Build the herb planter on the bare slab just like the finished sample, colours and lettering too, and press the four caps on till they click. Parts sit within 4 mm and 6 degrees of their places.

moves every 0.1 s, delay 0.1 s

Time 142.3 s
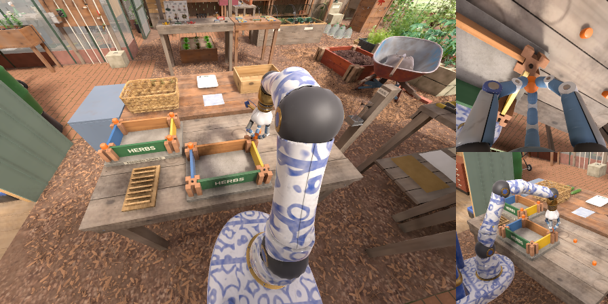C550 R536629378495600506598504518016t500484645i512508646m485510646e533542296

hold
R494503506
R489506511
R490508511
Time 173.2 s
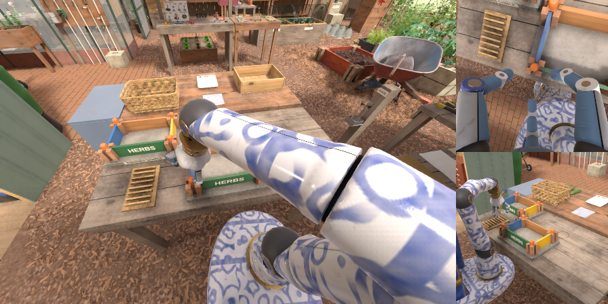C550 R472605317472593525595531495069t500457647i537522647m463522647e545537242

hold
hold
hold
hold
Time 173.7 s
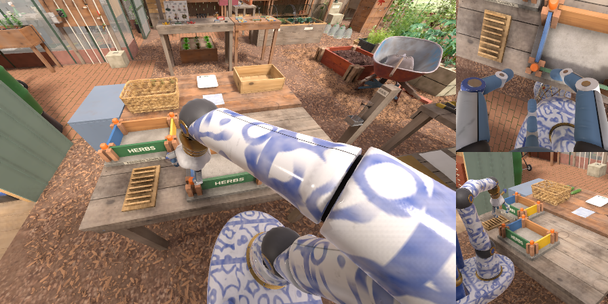C550 R472605317472593525595530495069t500457647i537522647m463522647e545537242

done
